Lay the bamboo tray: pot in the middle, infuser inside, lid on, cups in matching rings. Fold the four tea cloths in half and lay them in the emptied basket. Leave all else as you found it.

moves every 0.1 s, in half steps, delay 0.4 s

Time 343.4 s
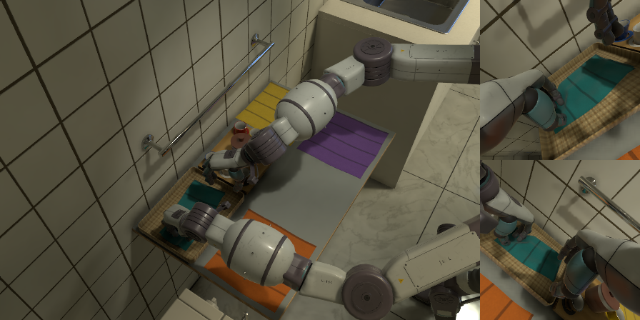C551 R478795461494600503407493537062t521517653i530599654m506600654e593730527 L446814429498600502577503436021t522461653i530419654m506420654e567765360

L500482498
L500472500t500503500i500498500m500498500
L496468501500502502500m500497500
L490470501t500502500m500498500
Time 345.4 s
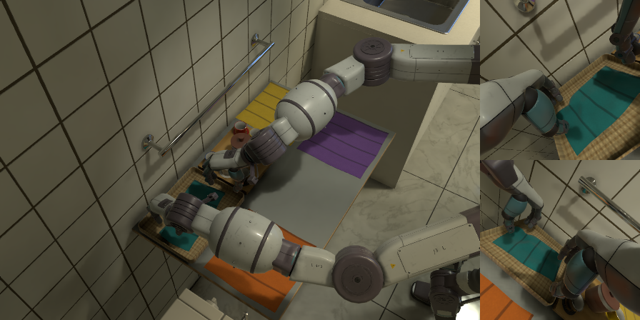C551 R478795460494600503407493537062t521517653i530599654m506600654e593730527 L437804432496600504574505433051t521478653i530406654m506406654e561758368

L490518512497496496500t500499500i500501500m500501500
L490520512496496499500t500497500i500503500m500502500
L493524507t500501500i500502500m500502500
L496522503t500498500m500501500
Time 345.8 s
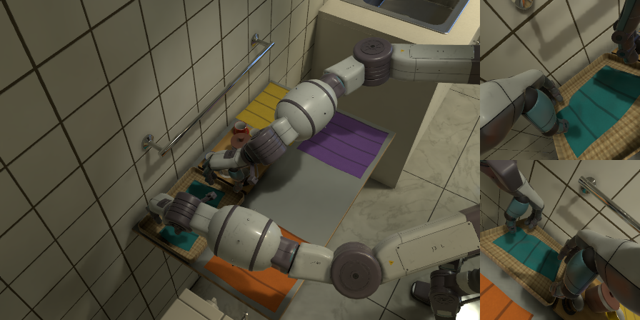C551 R478795460494600503407493537062t521517653i530599654m506600654e593730527 L436805433497600503575504434046t521474653i530407654m506407654e560758371

L500520502500500500500t500502500m500501500
L500516502
L500510500
L500506500
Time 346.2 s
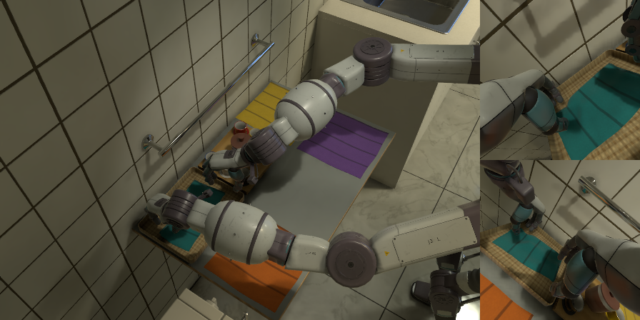C551 R478795461494600503407493537062t521517653i530599654m506600654e593730527 L434810435499600501576501436040t522471653i530411654m506409654e558756377

hold
hold
hold
hold
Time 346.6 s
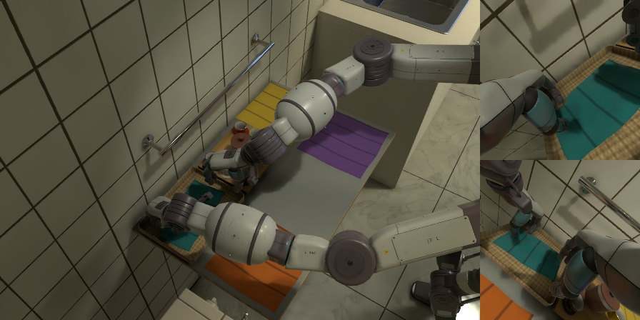C551 R478795461494600503407493537062t521517653i530599654m506600654e593730527 L434813435499600501577501436042t522473653i530411654m506410654e559757378

L500500500500500498500i500501500m500501500
Li500500501m500500501
L500500500t500495500i500503500m500501500
L502502498t500498500i500502500m500502500
Lt500496501i500505500m500505500
L502500498t500497500i500504500m500505500
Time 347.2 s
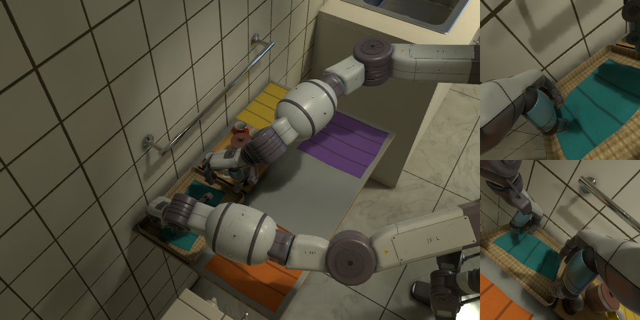C551 R478795461494600503407493537062t521517653i530599654m506600654e593730527 L434814435499600501577501436042t522473653i530411654m506411654e558757378

L502500498i500505500m500505500
L502500498t500499500i500501500m500501500
L502500500t500496499i500503499m500501499
L502500500t499500500i500502500m500501500
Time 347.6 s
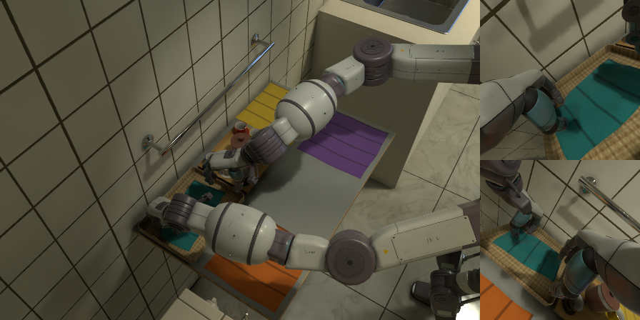C551 R478795461494600503407493537062t521517653i530599654m506600654e593730527 L434814435500600500577501436036t522470653i530414655m506413654e558757378

L502500498t499497500i500505500m500505500
L502500498t500497501
Li500505500m500505500
L502502500t500496500i500504500m500505500
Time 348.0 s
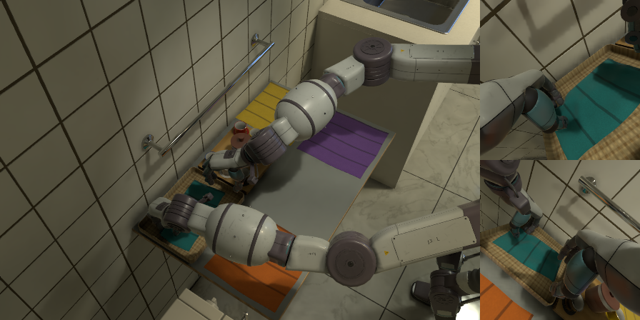C551 R478795461494600503407493537062t521517653i530599654m506600654e593730527 L434814435500600501577501436030t522467653i530418654m506417654e559758378

L502502498t500495500i500505500m500505500
L502500498t500495500m500505500
L502500500t500495500
L502500500t500495498i500504499
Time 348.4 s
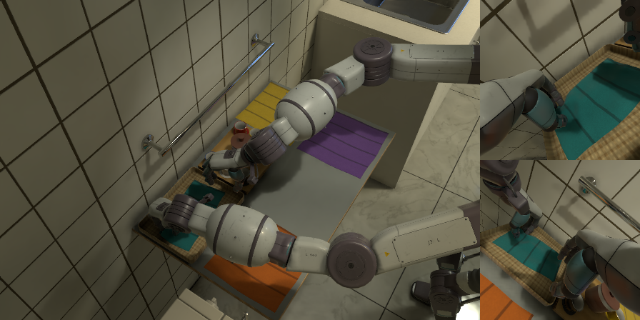C551 R478795461494600503407493537062t521517653i530599654m506600654e593730527 L435814434500600500576501436021t521464654i530423655m506422654e559758377

Lt501490497i500507498m500503499
Lt501490497i500508498m500504499
Lt501492498
Lt501492498i500506498m500503499
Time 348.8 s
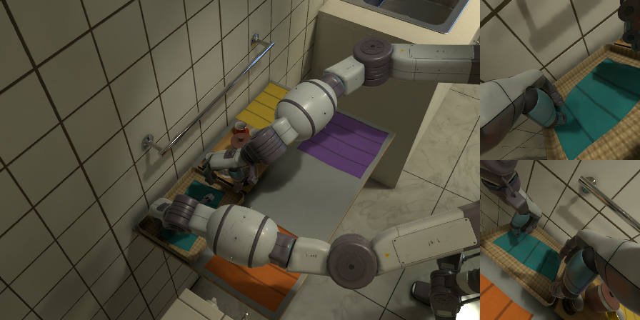C551 R478795461494600503407493537062t521517653i530599654m506600654e593730527 L435814434500600501577501436010t522458654i530427655m506427654e559758376

Lt501491498i500507498m500503499
Lt501491497
Lt500490497i499508497m500503499
Lm500503499
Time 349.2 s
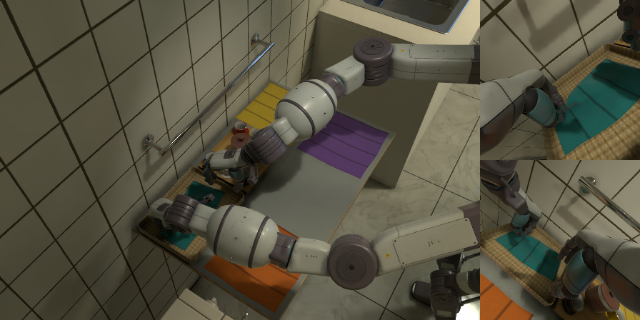C551 R478795461494600503407493537062t521517653i530599654m506600654e593730527 L435814434500600501577501436000t522452652i530432654m506431654e559758376

L500502500
hold
Li500509497
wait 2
Lm500503499
hold
L500498500
L500494500t501489497
L500488502
L498482502m501503499
L498480502t501489496i499510497
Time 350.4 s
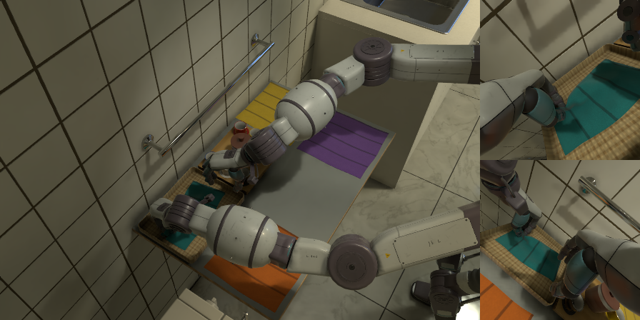C551 R478795461494600503407493537062t521517653i530599654m506600654e593730527 L435814434500600501577501436000t522452652i530432654m505432654e559758376

L500480502
L500480502m500503499
L500478502t501488496m500503499
L501478504
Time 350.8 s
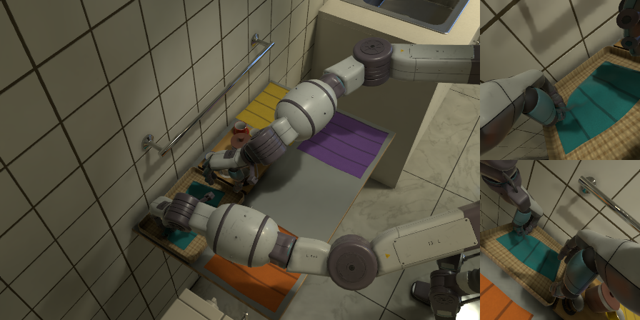C551 R478795460494600503407493537062t521517653i530599654m506600654e593730527 L435811434500600501576501436000t522451652i530432654m506433654e559758376

L503478506
L503480506
L503480506
L503482506e497490492
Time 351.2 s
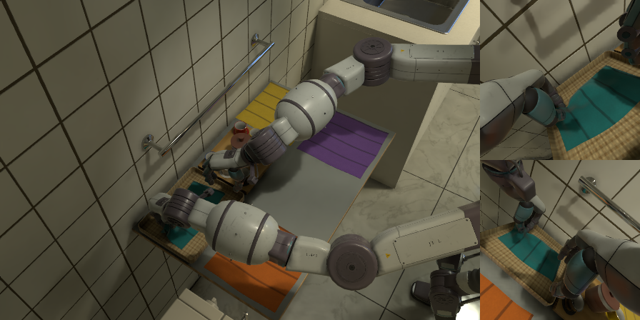C551 R478795461494600503407493537062t521517653i530599654m506600654e593730527 L435807435500600500576501436000t522452652i529433655m506434653e559757375

L501484506
L501488504
L503488506
hold
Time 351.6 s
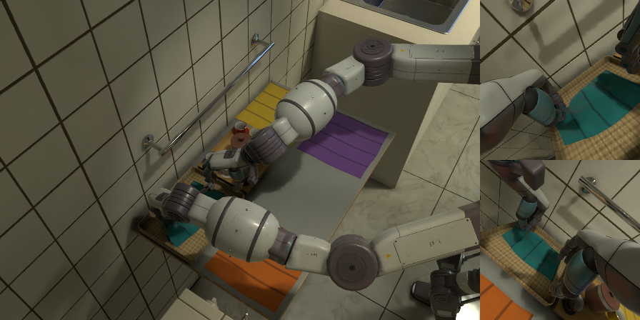C551 R478795461494600503407493537062t521517653i530599654m506600654e593730527 L436803436500600500576501436000t522452652i529432655m506435653e558756374

L500494502
hold
hold
hold
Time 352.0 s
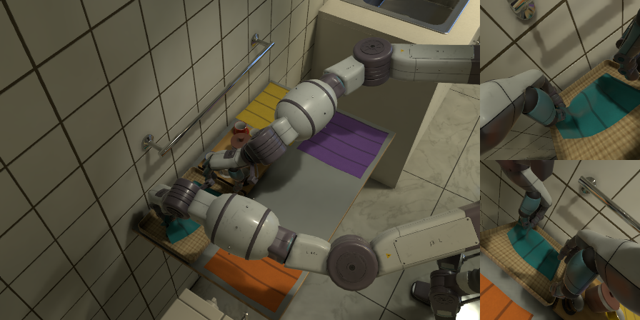C551 R478795461494600503407493537062t521517653i530599654m506600654e593730527 L436800437500600500577501436000t522452652i529432655m506435653e558754373

hold
L500498502
L502494502
L505490503500502502500
L505488505
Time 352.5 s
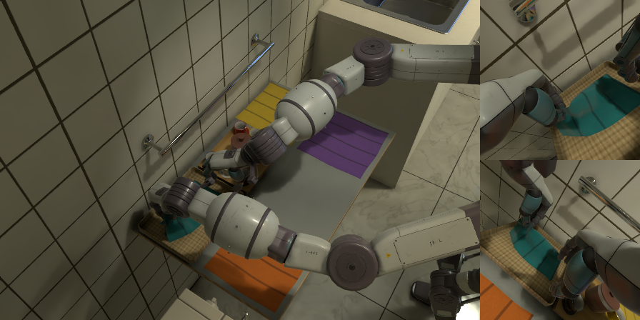C551 R478795461494600503407493537062t521517653i530599654m506600654e593730527 L436799437500600501576501436000t522452652i529432655m506435653e558754373

L505488505500502500500
L505486505
L505486505500504500500
L505486507
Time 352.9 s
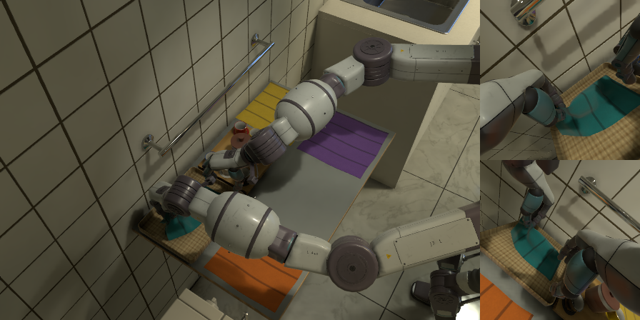C551 R478795461494600503407493537062t521517653i530599654m506600654e593730527 L437797438499600501576501435000t522452652i529432655m506435653e558754373

L505486505500502500500
L505488505
L505490503500502500500
L505492503
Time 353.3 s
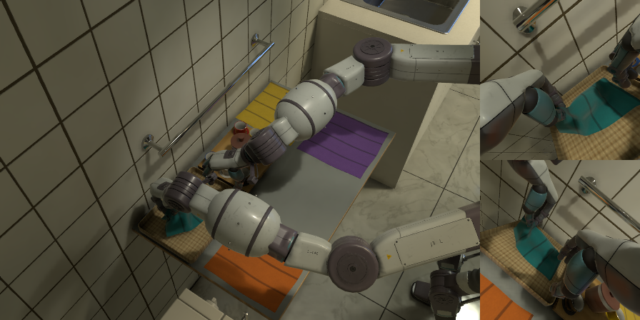C551 R478795461494600503407493537062t521517653i530599654m506600654e593730527 L438795439499600501575501433000t522452652i529432655m506435653e558753372

L502494502
L500496502
hold
hold
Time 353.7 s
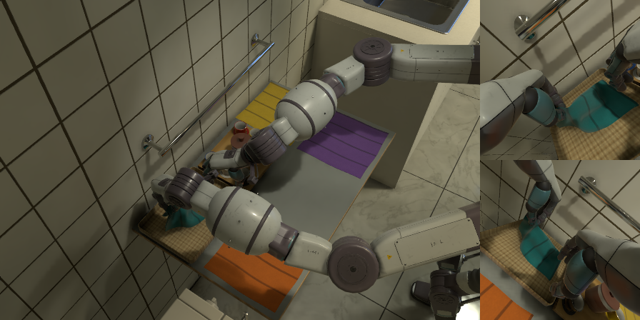C551 R478795461494600503407493537062t521517653i530599654m506600654e593730527 L439792440498600500574501433000t522452652i529432655m506435653e558753372

hold
L500500500500502500500
Rt501502500i500499500m500499500
R495502505t501503500m501500500
R489504510t501506500i500497500m500499500
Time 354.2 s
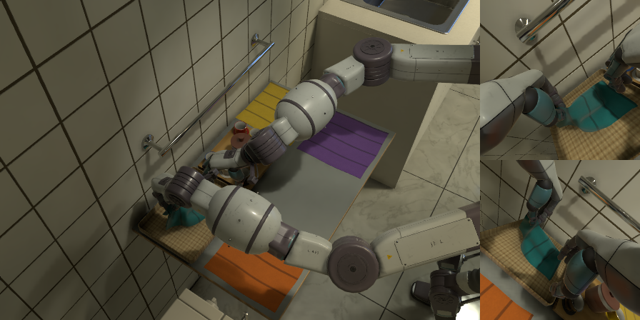C551 R478795461494600503407493537062t521517653i530599654m506600654e593730527 L439791441499600501574501432000t522452652i529432655m506435653e558753372

R482508515t500502500m500498500
R476510518500502498500i500499500m500499500 L502500500500502498500
R471512523t500505500i500497500m500498500
R469512523498502498500t500501500i500498500m500498500 L500500500500502500500
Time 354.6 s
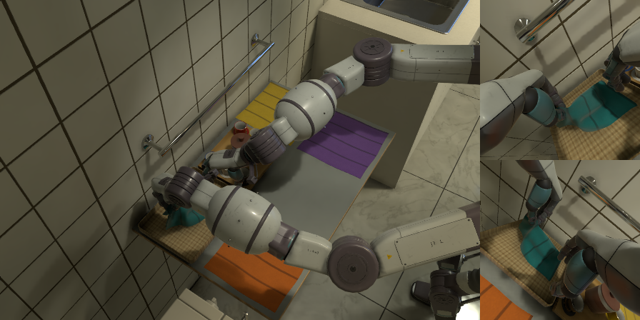C551 R478795461494600503407493537059t521519653i530598654m506599654e593730527 L439791441499600501573501432000t522452652i529432655m506435653e558753372

R469514525t500502500i500496500m500495500 L502502502
R467514523498500498500t500501500i500496500 L502502502500502500500
R469516523m500495500
R470520519500502498500i500499500m500501500 L500500500500502500500
